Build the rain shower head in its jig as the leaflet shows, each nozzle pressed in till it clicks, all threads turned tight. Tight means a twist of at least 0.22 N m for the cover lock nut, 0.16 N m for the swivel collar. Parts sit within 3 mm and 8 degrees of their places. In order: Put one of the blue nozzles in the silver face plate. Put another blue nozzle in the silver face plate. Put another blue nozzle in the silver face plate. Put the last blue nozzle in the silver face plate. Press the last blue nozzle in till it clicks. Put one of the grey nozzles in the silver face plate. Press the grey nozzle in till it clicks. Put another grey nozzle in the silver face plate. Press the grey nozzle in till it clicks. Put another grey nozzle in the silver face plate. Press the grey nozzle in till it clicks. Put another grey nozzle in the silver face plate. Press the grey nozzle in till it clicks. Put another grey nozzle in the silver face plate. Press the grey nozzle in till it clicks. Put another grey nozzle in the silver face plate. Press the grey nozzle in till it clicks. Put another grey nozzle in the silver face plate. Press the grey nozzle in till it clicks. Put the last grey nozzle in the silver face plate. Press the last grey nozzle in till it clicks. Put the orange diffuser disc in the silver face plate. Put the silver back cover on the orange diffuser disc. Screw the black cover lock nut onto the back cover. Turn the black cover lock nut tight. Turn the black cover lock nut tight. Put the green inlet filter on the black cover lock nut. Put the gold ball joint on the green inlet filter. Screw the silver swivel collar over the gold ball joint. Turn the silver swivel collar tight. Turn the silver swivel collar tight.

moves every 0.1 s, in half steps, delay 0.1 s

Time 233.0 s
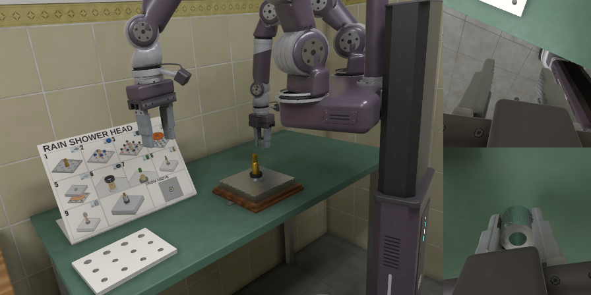C518 R531608574500600501424499564034e547482563 L459554434500600501562499579052e509450451

R478456391497456500500
R478456391499454502500
R480456392499454502500
R480456392498456499500
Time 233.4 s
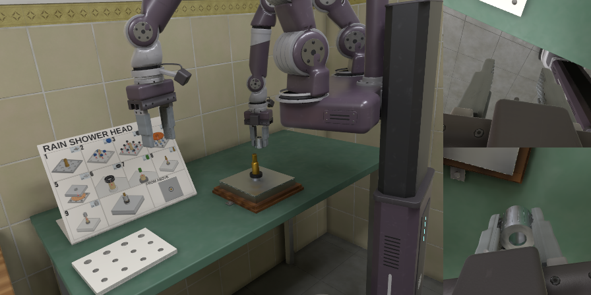C518 R526600552499600501407499537034e547474545 L459554434500600501562499579052e509450451

R478456391498456499500
R479460394497456500500
R480466398497456500500
R486482413498460499500
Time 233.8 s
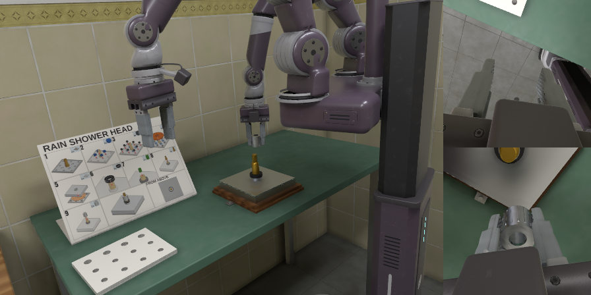C518 R521591528499600501400499503034e549469531 L460554434500600501562499579052e509450451

R488500431498468499500
R494524461497480500500
R498540485499488502500
R500548497
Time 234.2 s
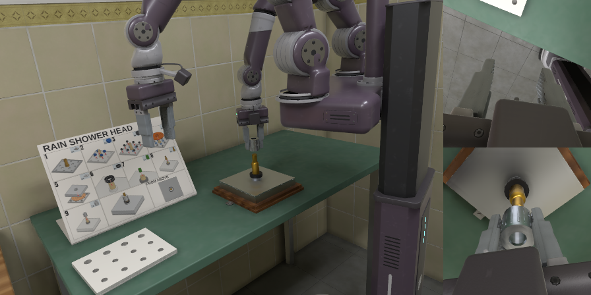C518 R519593519500600500401500488034e547473524 L460553434500600501562499579052e509450451

R502544501
R503526500
hold
R503498500
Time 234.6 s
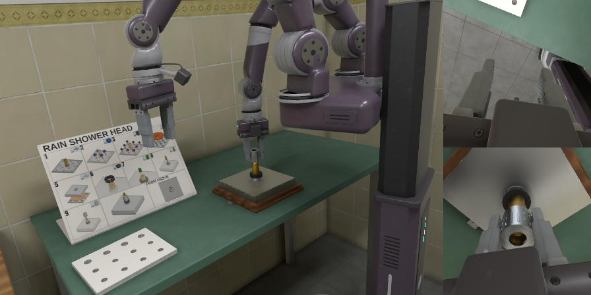C518 R519601519500600500401500486034e544478524 L459554434500600501562499579052e509450451

hold
hold
R502502501
R502506501500496500500
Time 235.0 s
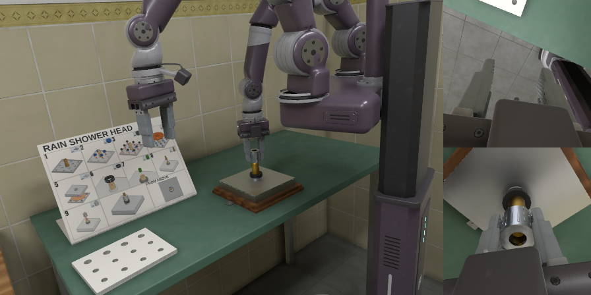C518 R519601519500600500401500486034e544478524 L460553434500600501562499579052e509450451

R502508501500478500500
R502508501500456500500
R502506501500444500500
R503506500500442500500
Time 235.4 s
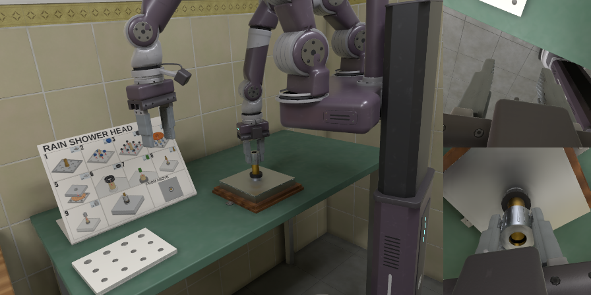C518 R519603519500600500406500466034e543480524 L460554434500600501562499579052e509450451

R503504500500444500500
R504504501500442503500
R503504503500442503500
R502502501500446500500
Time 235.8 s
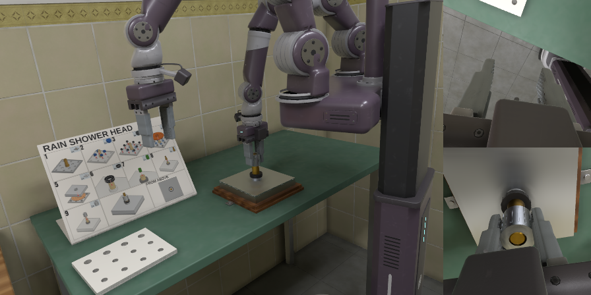C518 R519604519499600500428500430034e543481524 L459554434500600501562499579052e509450451

R503500500500466500500
hold
R503498500500498500500
hold
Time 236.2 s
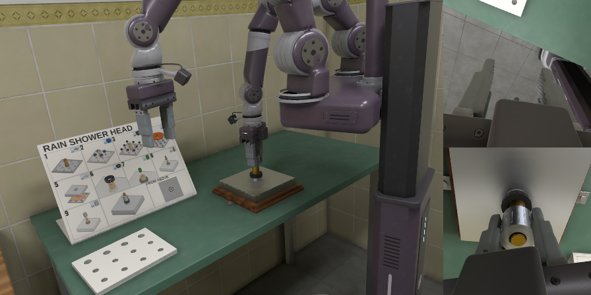C518 R519604519500600500444500417034e543481524 L459554434500600501562499579052e509450451

hold
R502506501500478500500
R502512501500456500500
R502514501502448501500
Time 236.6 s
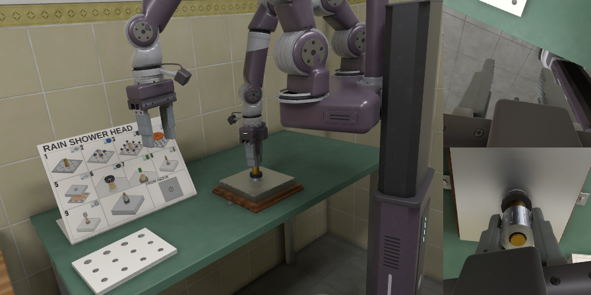C518 R519605519500600500452500412034e542483524 L460553434500600501562499579052e509450451

R502512501500448503500
R503508500499446502500
R503504500500458500500
R503502500500514500500
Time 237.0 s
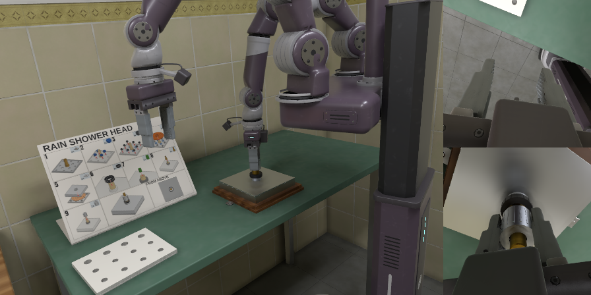C518 R519608519500600500488500401034e542484523 L460553434500600501562499579052e509450451

R503502500499574502500
R503502500497608500500
R503502500497618500500
R503502500497620500500
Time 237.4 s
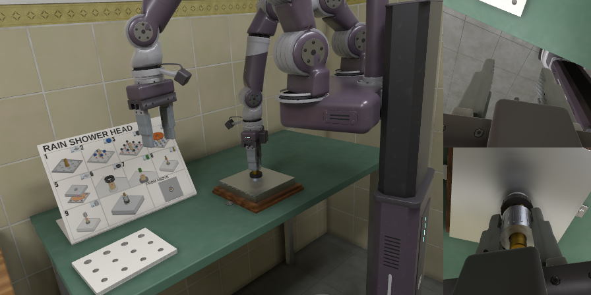C518 R519608519500600501441500419033e541484523 L460554434500600501562499579052e509450451

R503502500497618500500
R503502500497620500500
R501502498497618500500
R501502498497620500500
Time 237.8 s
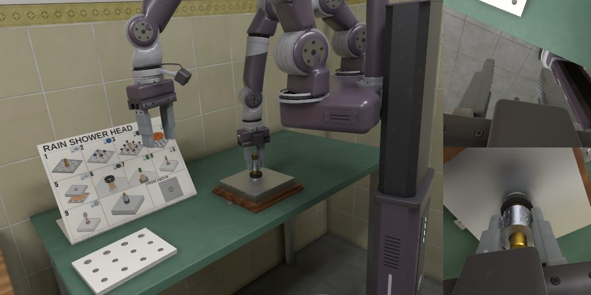C518 R519608519500600501400501499033e541484523 L460553434500600501562499579052e509450451

R500502500496620502500
R500502500497620503500
R500502500499618502500
R500502500499618502500
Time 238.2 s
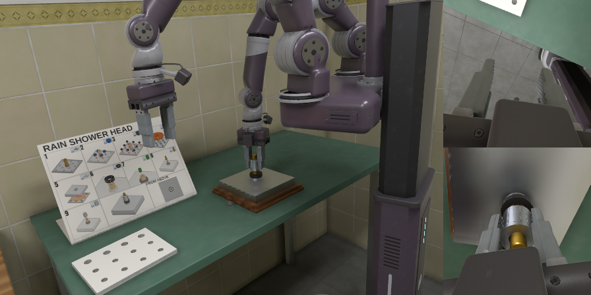C518 R519608519501600500432500574033e541484523 L460553434500600501562499579052e509450451

R500502500499618502500
R500502500499618502500
R500502500499620502500
R500502500499620502500
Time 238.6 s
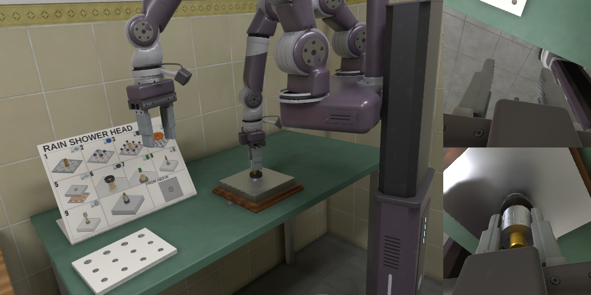C518 R519608519501600501498500600033e541484523 L460553434500600501562499579052e509450451

R500502503499620502500
R500502503499620502500
R500502503499620502500
R502502501499620502500
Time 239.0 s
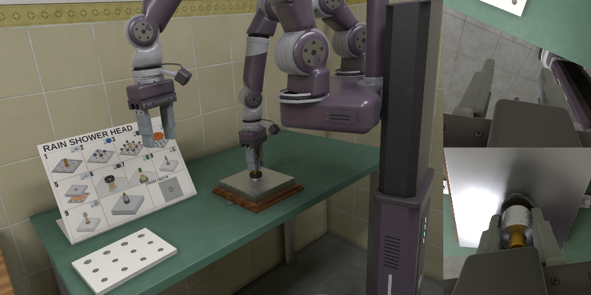C518 R519608519501600500580499560033e541484523 L460553434500600501562499579052e509450451

R502502501499618502500
R502502501499618502500
R502500501499618502500
R502500501499620502500
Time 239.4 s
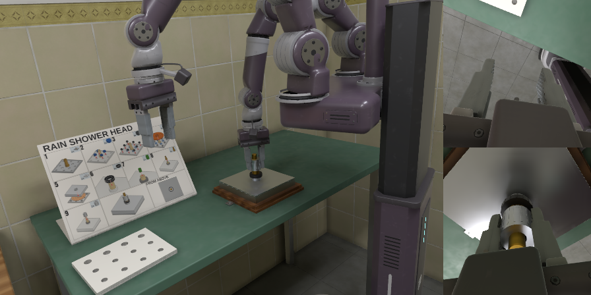C518 R519608519501600500598499482033e541484523 L460553434500600501562499579052e509450451

R502500501499618502500
R502500501499618502500
R502502501499608502515
R502502501499570502500
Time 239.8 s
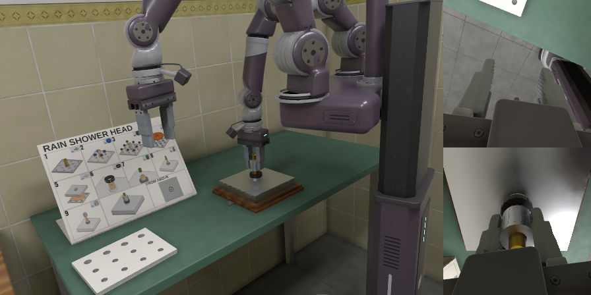C518 R519608519501600500561500420033e541484523 L460553434500600501562499579052e509450451

R502500501499528502500
hold
R503498500502492501500
R503498500502454501500
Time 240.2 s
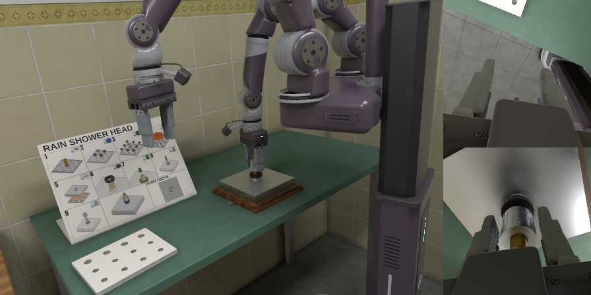C518 R519608519500600500544500410048e541485523 L460553434500600501562499579052e509450451

R503496500502412501500
R502496501500388500500
R502498501500384500500
R502498501500384500500
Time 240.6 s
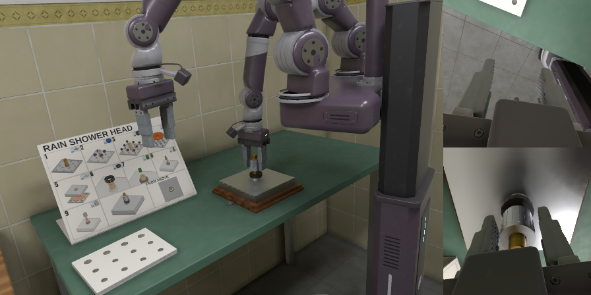C518 R519608519500600500587500451048e541484523 L460553434500600501562499579052e509450451

R503498500502384501500
R503498500502384501500
R503500500500384500500
R502500501500384500500
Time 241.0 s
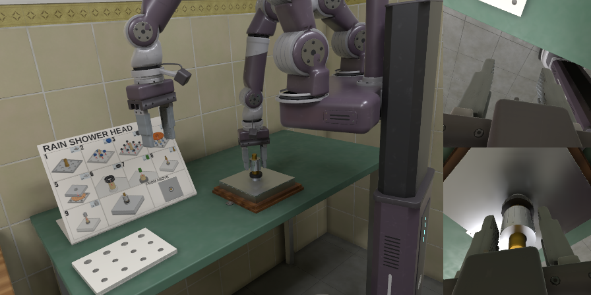C518 R519608519499600500595500532048e541484523 L460553434500600501562499579052e509450451

R502500501500384500500
R502498501502384501500
R503498500502384501500
R503498500502384501500
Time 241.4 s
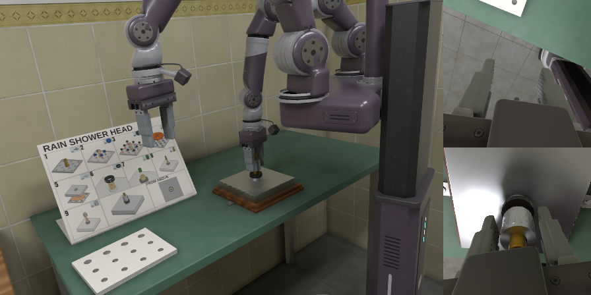C518 R518608519500600500541500591048e541484523 L459553434500600501562499579052e509450451

R503498500500384500500
R502498501500382500500
R502500501502382501500
R504500501502384501500
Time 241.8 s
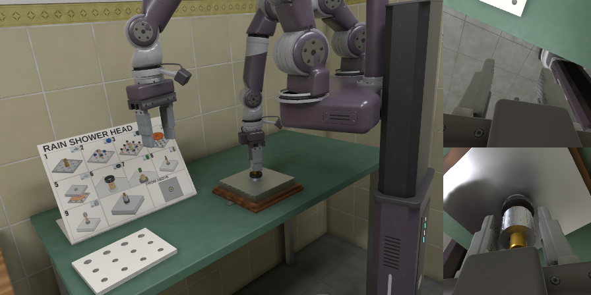C518 R518608519500600499459501591048e541484523 L460553434500600501562499579052e509450451

R504498501502386501500
R503498500502384501500
R502498501502384501500
R502498501502384501500
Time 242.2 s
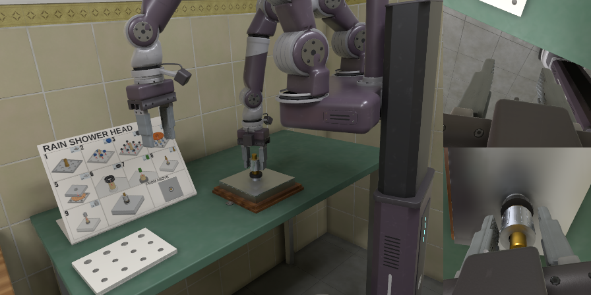C518 R519608519500600500405500531048e541484523 L460553434500600501562499579052e509450451

R502498501502384501500
R503498500502384501500
R503498500502384501500
R503500500502384501500
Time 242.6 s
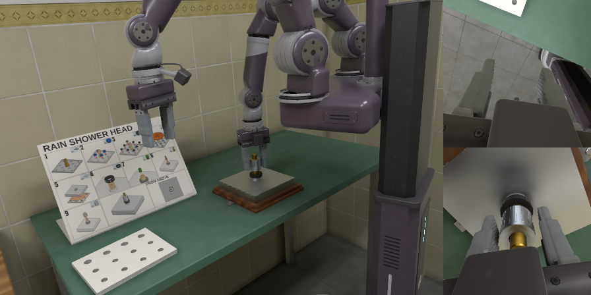C518 R519608519500600500413500451048e541484523 L460553434500600501562499579052e509450451

R502500501502384501500
R502498501500384500500
R502498501500392500460
R503498500502430501460
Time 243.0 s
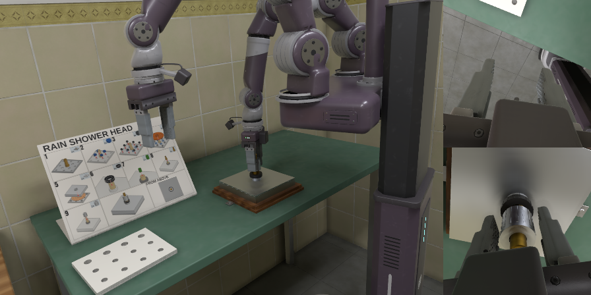C518 R519608519500600500486500401043e541484524 L460553434500600501562499579052e509450451

R503498500502472501460
R503498500500496500490
R504498501500500500490
R504498501500500500490
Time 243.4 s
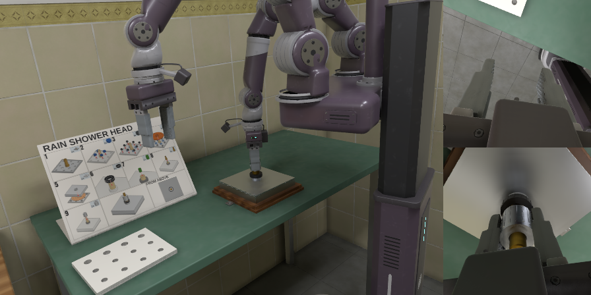C518 R519608519500600500499500400034e541484523 L459553434500600501562499579052e509450451

hold
hold
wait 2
R504500501500548500500
R504502501498594499500
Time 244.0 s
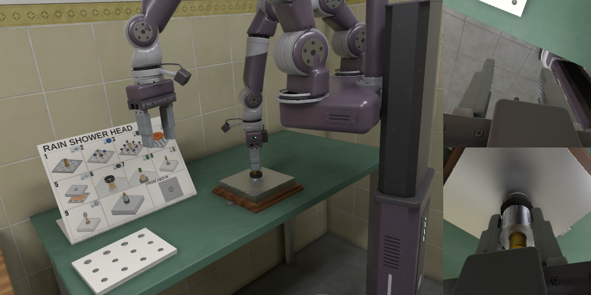C518 R519608519500600500488500401034e541484523 L459554434500600501562499579052e509450451

R504502501498616499500
R504502501498616499500
R504502498497616500500
R504502498497616500500
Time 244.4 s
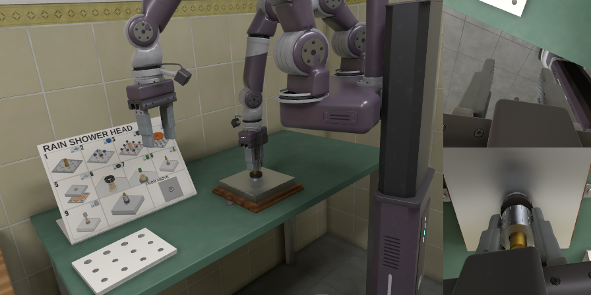C518 R519608519500600500413500451034e541484523 L459554434500600501562499579052e509450451

R504502498497616500500
R503502500497616500500
R503502500497616500500
R501502498499618502500
